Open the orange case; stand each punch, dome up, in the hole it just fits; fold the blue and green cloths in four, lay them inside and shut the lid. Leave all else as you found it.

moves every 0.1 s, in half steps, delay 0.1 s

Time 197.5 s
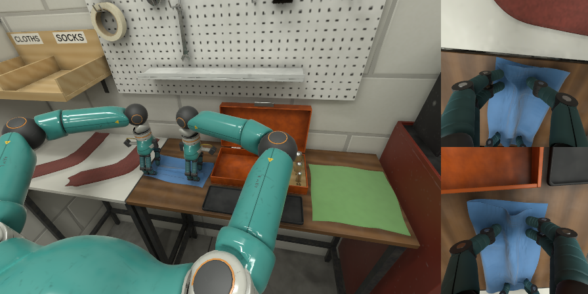C538 R471645399500600500476500403041t500468646i512527646m488527646e530588354 L427645408500600500519500598038t500529645i512472646m488476646e360579376

Rt500513498i500491499m500490499 Lt500490498i500509499m500506499
Rt500517495i500486497m500485497 Lt500484496i500514498m500510498
Ri500487497m500487497 Lt500483495i500514497m500512497
Rt500508498i500491499 Lt500490497i500509498m500508498
Rt500501501i500497501m500497501 Lt500498501i500504500m500503500
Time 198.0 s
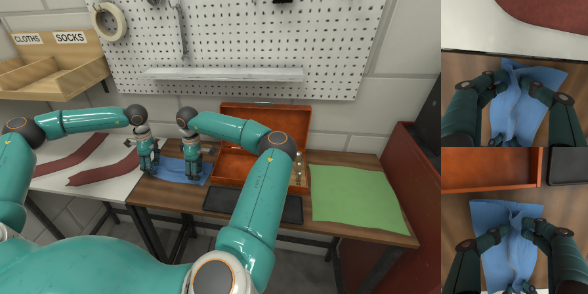C538 R471645399500600500476500403013t500486641i512516643m488515644e530588354 L427646408500600500519500598013t500514641i512483644m488485644e359580376

Rt500497503i500500502m500500502 Lt500503502i500500501m500500501
Lt500504503i500499502m500498502
R500496500t500497502m500501501 L500496500t500503502i500498501
R500490500i500501501m500501501 L500488500t500503502i500498501
R500480500i500501501 L500478500m500499501
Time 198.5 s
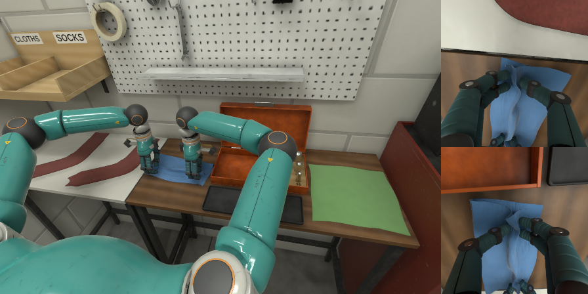C538 R471645399500600500476500403014t500483644i512515645m488514645e530588354 L427645408500600500519500598015t500517644i512484645m488485645e359579376

R500472500t500493501i500507501m500508501 L500472500i500499501
R500466500t500491501i500510501m500510501 L500466500t500508501i500492501m500490501
R500462500 L500462500t500508501i500492501
R500470500 L500470500
Ri500502500
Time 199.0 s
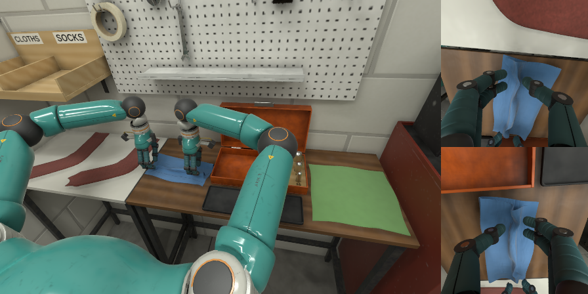C538 R471636398500600500476500403032t500475645i512524647m488524647e530584353 L427637408500600500519500598030t500524645i512477647m488477647e360576375

hold
R500500500
Ri500499500m500499500 Lt500499500i500501500m500501500
R504490494t500502500i500498500m500498500 L502500502500508502500t500497499i500502499m500502499
R507474484502500498500t500506499i500495499m500495499 L502498506500522502500t500494498i500505499m500505499
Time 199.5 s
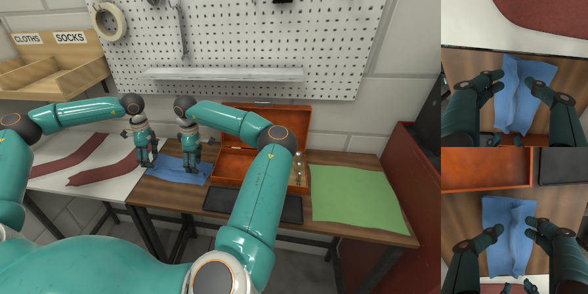C538 R471635398500600500476500403034t500474645i512525647m488524647e529583353 L427636408500600500519500598033t500525646i512476647m488475647e360576375

R513464477504500498500t500503499i500498499m500498499 L504496510500532500500t500498500i500502500m500502500
R519464473504500500500t500506499i500495499m500495499 L502498508500536500500t500496499i500503499m500503499
R523466471504500500500t500498501i500501501m500501501 L502498508500534500500t500503501i500499501m500499501
R525468471m500502501 L502498508500534500500
R529472471502500498500 L502500508500534502500t500503501i500498501
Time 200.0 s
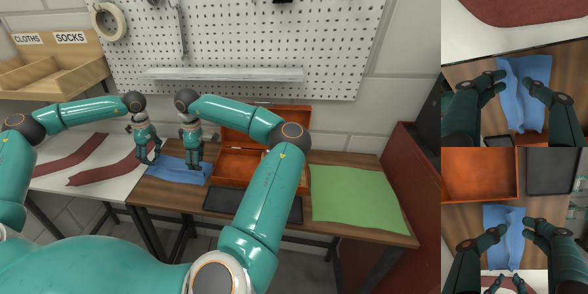C538 R475626392501600504476504403026t500478645i512521646m488521646e535579349 L428635410500600500548500588027t500522645i512478646m488478646e361577376

R533474470504500498500 L502502506500534502500
R535476468504500500500 L504502506500534500500
R536478466502500500500 L502502506500534500500
R538480466502500498500 L502502506500534500500
R539482468504500498500 L502502506500534500500e508496502
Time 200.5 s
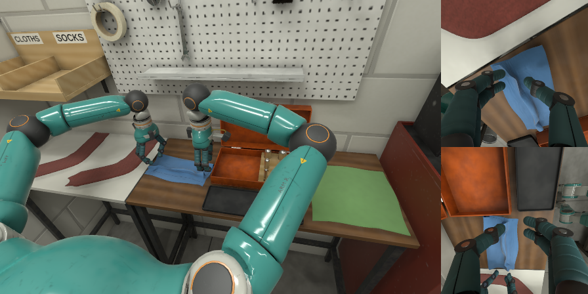C538 R486619382502600507476507403029t500476646i512523647m488523647e547575340 L429636412499600500576501565030t500524645i512477647m488477647e363579377

R540484466504500500500 L500502506500534502500
R542484466502500500500 L500502506500534502500
R543486468502500500500 L502504504500534500500
R541488468504500498500e534490454 L502504504500534500500
R541490468 L502504504500534500500
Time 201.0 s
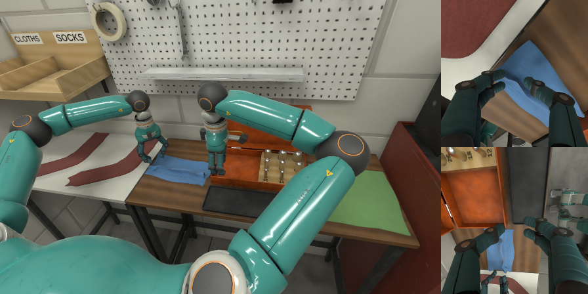C538 R497615373503599511476512404029t500476646i512523647m488523647e557573328 L429636414499600500593501537030t500524645i512477647m488477647e364579377

R541490470502500498500 L500504504500534502500
R541494472504500500500 L500504504498534502500
R539494474504500500500 L500504504498534500500
R535494474 L500504502500534500500
R531494477502500498500 L500504502500534500500
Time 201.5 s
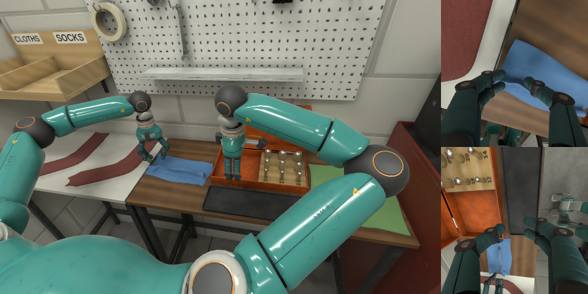C538 R507613366503599514476515404029t500476646i512523647m488523647e564573318 L429637414498600500600502509030t500524645i512477647m488477647e365580378

R525496481504500498500 L502504502500534500500
R519496487 L502504502500534500500
R512498491502500500500 L500504502500534502500
L500504502500534502500
R502500500 L500502502500528500500
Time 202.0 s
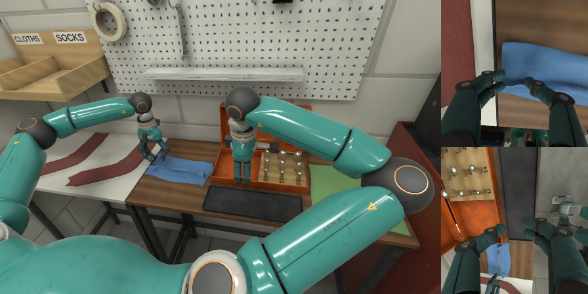C538 R512612362504599517477517404029t500476646i512523647m488523647e568574310 L429638415497600501597503476030t500524645i512477647m488477647e365582378

L500502502500518500500
L500502500500508500500
hold
hold
L500502500
L502514502
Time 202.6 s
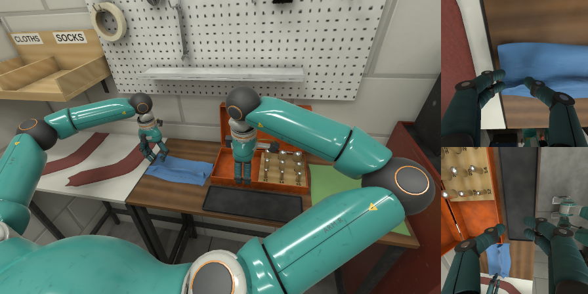C538 R512612362504599517477517404029t500476646i512523647m488523647e568574309 L429639415498600501593503465030t500524645i512477647m488477647e365583378

L504526504
L502526502
L500522500
L500518500
L500514500
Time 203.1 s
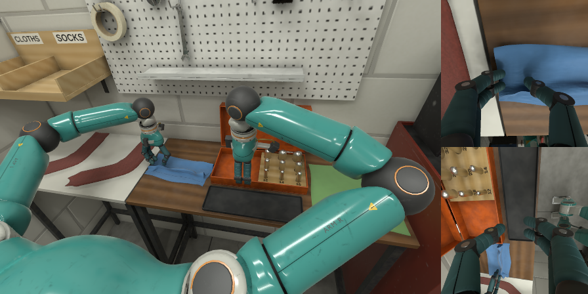C538 R512612362504599517477517404029t500476646i512523647m488523647e568574309 L430645416498600501594503465030t500524645i512477647m488477647e366586379

L500508500
L500510500
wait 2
Lt500496499i500504499m500505499
Lt500491498i500508498m500508498
Lt500487496i500511497m500511497
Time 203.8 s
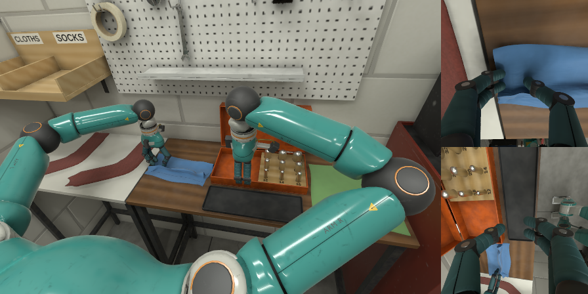C538 R512612362504599517477517404029t500476646i512523647m488523647e568574309 L430645416498600501594502465024t500521644i512480646m488480646e366586379

Lt500487496i500511497m500511497
Lt500488496i500510497m500510497
Lt500491497i500508498m500509498
Lt500495499
L500502500i500504500m500504500
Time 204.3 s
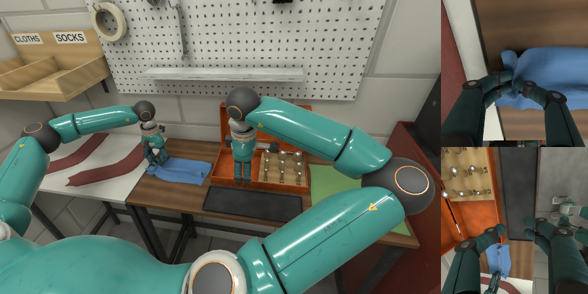C538 R512612362504599517477517404029t500476646i512523647m488523647e568574309 L430646416498600501594503465000t500507641i512491643m488492643e366586379

hold
Lt500494498i500506499m500506499
L500506500t500491496i500508497m500508497
Lt500490496i500509497m500509497
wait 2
Lt500489495
Li500509497m500509497
hold
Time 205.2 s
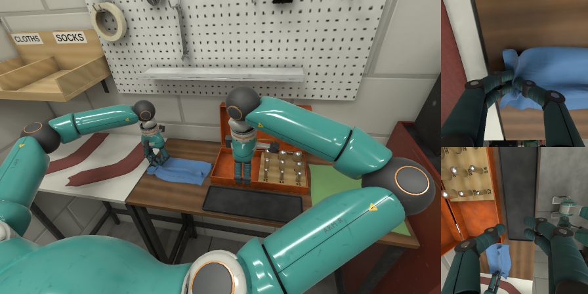C538 R512612362504599517477517404029t500476646i512523647m488523647e568574309 L430646416498600501594503465000t500507642i512492644m488493644e366586379

Li500510496
L500506500m500510496
L502496500
L504484498
L506472498t500489495
L508468498
L508466496i500509496
L510466496i500510496m500510496
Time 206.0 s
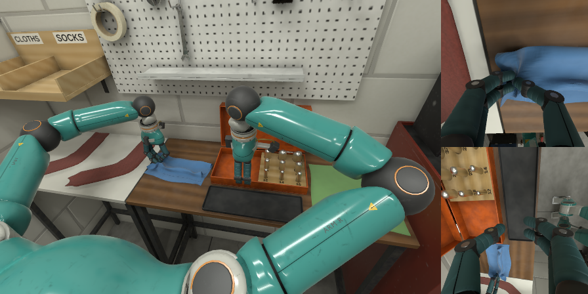C538 R512612362504599517477517404029t500476646i512523647m488523647e568574309 L431640415498600501594503465000t500506642i512493644m488493644e367583379

L512466495t500489494e510476496
L514468493
L514466491t500488494
L514466491
L516464491
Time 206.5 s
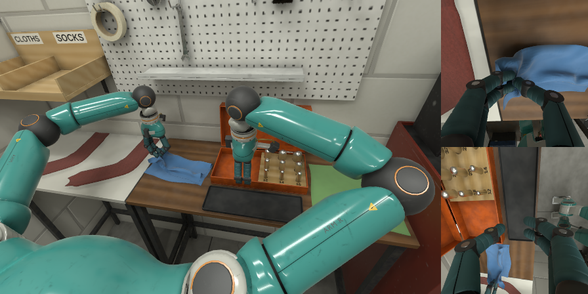C538 R512612362504599517477517404029t500476646i512523647m488523647e568574309 L435631413498600501594503465000t500506642i512493644m488494645e370578378

L516464491500498500500
L514464491502486498500
L516464489502474496500
L515464487502470494500
L515464487504468494500
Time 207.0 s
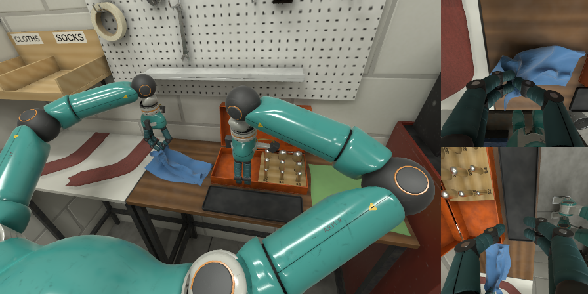C538 R512612362504599517477517404029t500476646i512523647m488523647e568574309 L439621411499600502597501477000t500506642i512493644m488494645e373573377

L514466489504468494500
L513464487502468494500
L513464487502468494500
L513466487504468496500
L513466487502470496500
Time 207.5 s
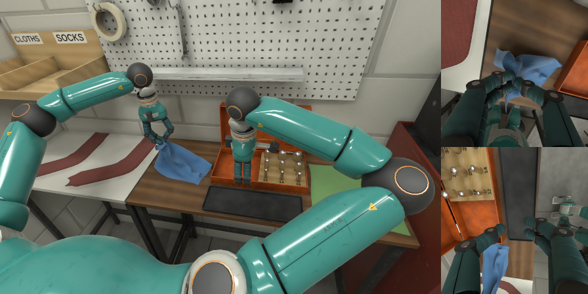C538 R512612362504599517477517404029t500476646i512523647m488523647e568574309 L443611407504600505600496508000t500506642i512493644m488494645e373568375

L511466487502470494500
L511466487504468494500
L511468487504468494500
L511468485502468494500e503474488
L509468488502468496500
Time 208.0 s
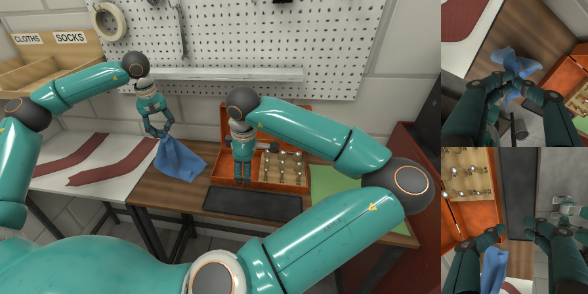C538 R512612362504599517477517404029t500476646i512523647m488523647e568574309 L446602404507599510592490537000t500506642i512493644m488494645e374562372

L507468488504468496500
L507470488504470494500
L505470488502470494500
L505472488502468494500
L505474488504468494500
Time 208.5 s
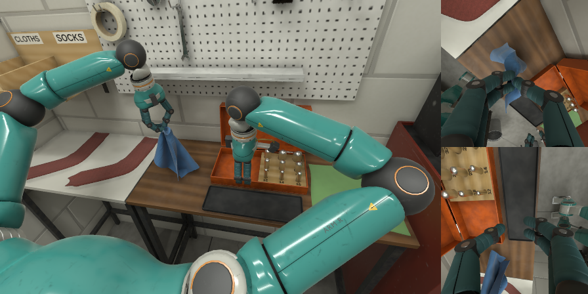C538 R512612362504599517477517404029t500476646i512523647m488523647e568574309 L448594401508599514579485560000t500506642i512493644m488494645e375557370

L506474490504468496500
L504474490502468496500
L504474490502468494500
L502476492504470494500
L502476492504470494500
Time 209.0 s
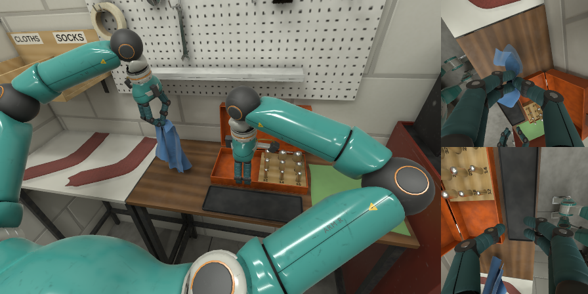C538 R512612362504599517477517404029t500476646i512523647m488523647e568574309 L449587398508598519556480580000t500506642i512493644m488494645e376552367

L502478494502468494500
L502478494502468496500
L502480494502468496500
L500482496504470494500e503480486
L500490498502482496500
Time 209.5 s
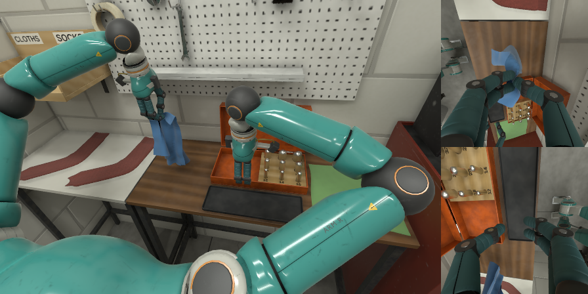C538 R512612362504599517477517404029t500476646i512523647m488523647e568574309 L450580396506597524526475593000t500506642i512493644m488494645e378547363

hold
hold
hold
hold
hold
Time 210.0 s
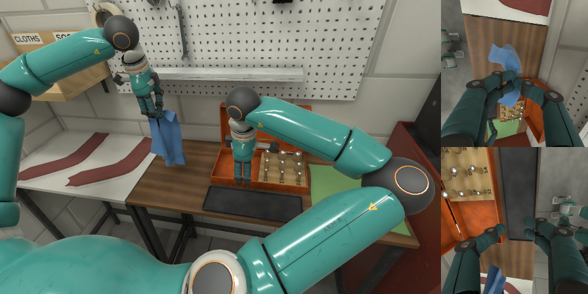C538 R512612362504599517477517404029t500476646i512523647m488523647e568574309 L450579396506597525521474594000t500506642i512493644m488494645e378546362

hold
hold
hold
hold
hold
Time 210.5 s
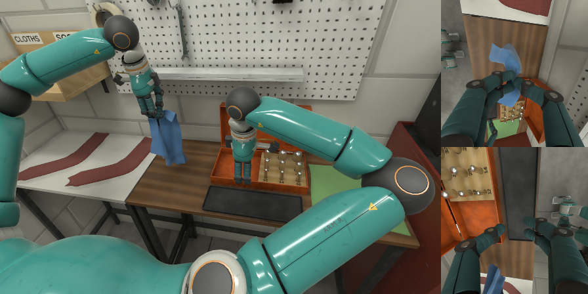C538 R512612362504599517477517404029t500476646i512523647m488523647e568574309 L450579396506597525521474594000t500506642i512493644m488494645e378546362

hold
hold
hold
hold
hold
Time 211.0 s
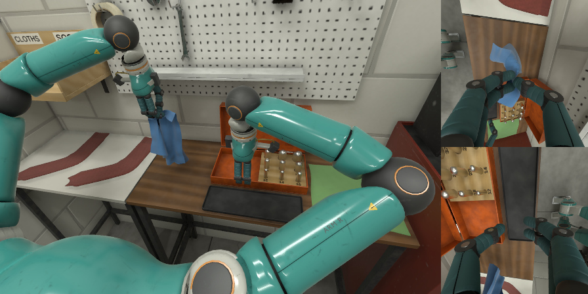C538 R512612362504599517477517404029t500476646i512523647m488523647e568574309 L450579396506597525521474594000t500506642i512493644m488494645e378546362

hold
hold
hold
hold
hold
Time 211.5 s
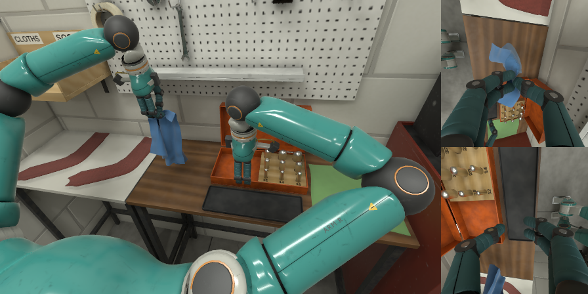C538 R512612362504599517477517404029t500476646i512523647m488523647e568574309 L450579396506597525521474594000t500506642i512493644m488494645e378546362

hold
hold
hold
hold
hold
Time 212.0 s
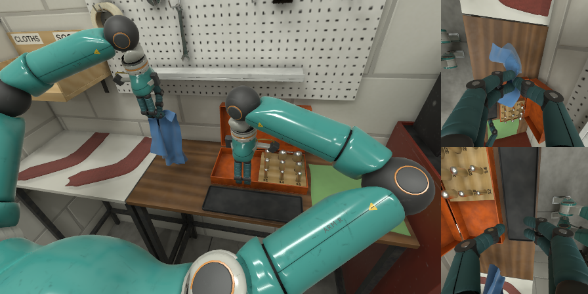C538 R512612362504599517477517404029t500476646i512523647m488523647e568574309 L450579396506597525521474594000t500506642i512493644m488494645e378546362

hold
L500498502
L500498506 B498500500
L500500510 B495500500
L503500512 B492500500
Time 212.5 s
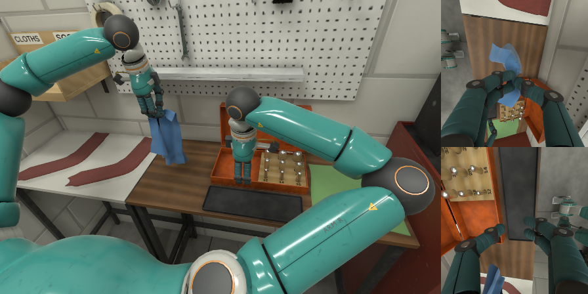C538 R512612362504599516477517404029t500476646i512523647m488523647e567574308 L450579396506597525521474594000t500506642i512493644m488494645e378547362

L503500516 B490500500
L503500522 B489500500
L503500526 B488500500
L505500528 B486500500
L505500528 B485500500
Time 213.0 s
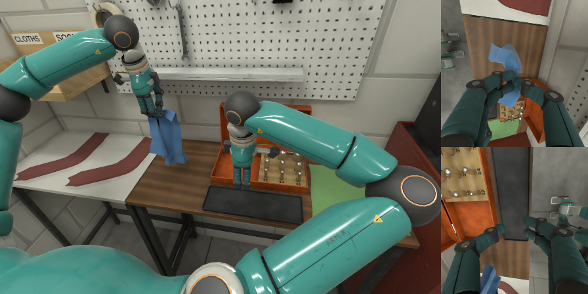C538 R511612356504599517477517404029t500476646i512523647m488523647e566574302 L450579396506597525521475594000t500506642i512493644m488494645e380548357

L503498528 B485500500
L503500530502500500500 B485500500
L505502530 B485500501
L505500526 B486500501
L505498524 B488500500
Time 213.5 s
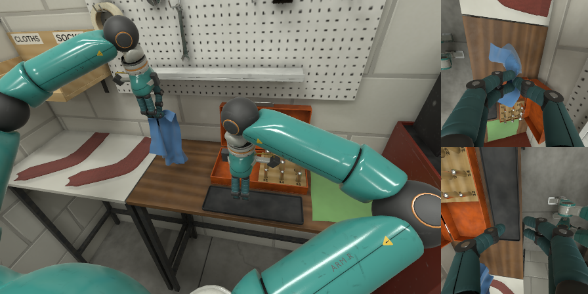C538 R510612347504599517477517404029t500476646i512523647m488523647e565574294 L449579396506597525521474594000t500506642i512493644m488494645e383550350

L503500522 B490500500
L503500518 B491500500
L503500514 B493500500
L502500508 B496500500
hold
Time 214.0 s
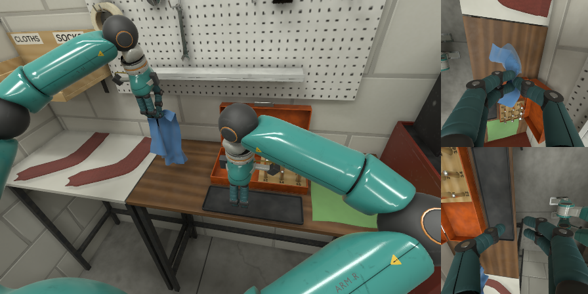C538 R509612342504599517477517404029t500476646i512523647m488523647e564574290 L449579396506597525521474594000t500506642i512493644m488494645e386551346

L500502504
hold
hold
hold
hold
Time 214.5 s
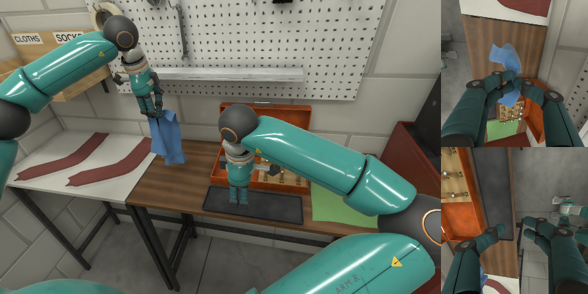C538 R509612342504599517477517404029t500476646i512523647m488523647e564574290 L449579396506597526521474594000t500506642i512493644m488494645e386551346

hold
hold
hold
hold
hold
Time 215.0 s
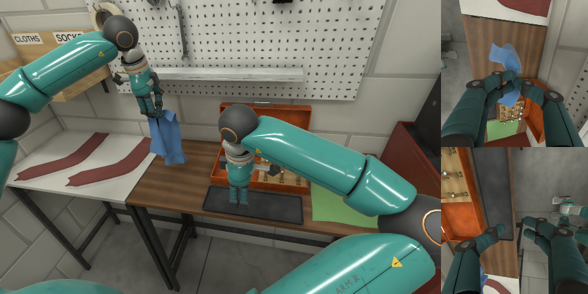C538 R509612342504599517477517404029t500476646i512523647m488523647e564574290 L449579396506596526521474594000t500506642i512493644m488494645e386551346

R495498512t500498500i500502500m500502500 L502500502500490498500
R491496524502496498500t500490500i500511500m500511500 L504500502498480494500
R489496527510484492500t500485500i500515500m500515500 L506498502498476492500
R487496527515474487500 L506498502498474492500
R485496525517470485500 L506498500498476494500
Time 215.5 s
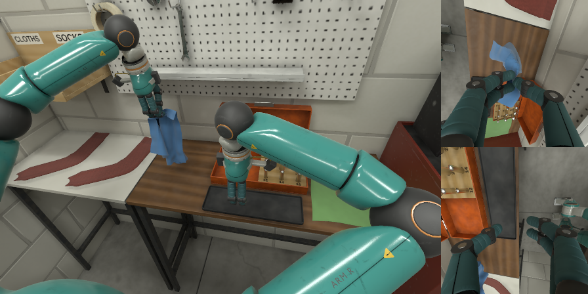C538 R507611347507597521485522404051t500465646i512533647m488533647e562573295 L450579397506597525505474597000t500506642i512493644m488494645e388551345

R487496523517470485500 L506498502498476494500m500510496
R487496521517470485500 L506498504498476494500
R487496521517470485500 L506498502500476492500
R487498521517470485500 L506500502500476492500
R487498521519470485500 L504498502498476494500
